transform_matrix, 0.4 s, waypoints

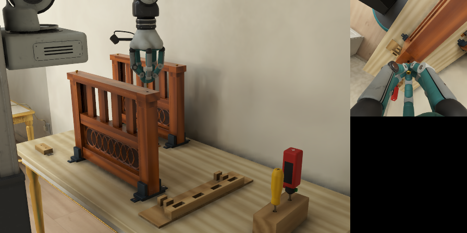R 367 -55 399, 0 1 -100, 100 -6 0, 0, tips 0 -9 145, 8 -2 146, 4 6 145, -4 6 145, -8 -3 145. Base. Camera -218 -1112 650, 52 80 -30, 84 -55 -1
matrix: 0.061 0.998 -0.002 0.367 0.998 -0.061 0.007 -0.055 0.007 -0.003 -1.000 0.399; gripper: 0.000; thumb: 0.000 -0.009 0.145; index: 0.008 -0.002 0.146; middle: 0.004 0.006 0.145; ring: -0.004 0.006 0.145; little: -0.008 -0.003 0.145
base: 0.000 0.000 0.000

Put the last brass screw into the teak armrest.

matrix: 0.061 0.998 0.001 0.367 0.998 -0.061 0.004 -0.055 0.004 0.001 -1.000 0.393; thumb: 0.000 -0.001 0.142; index: -0.003 0.001 0.139; middle: -0.003 -0.002 0.139; ring: 0.002 -0.003 0.139; little: 0.002 0.001 0.139
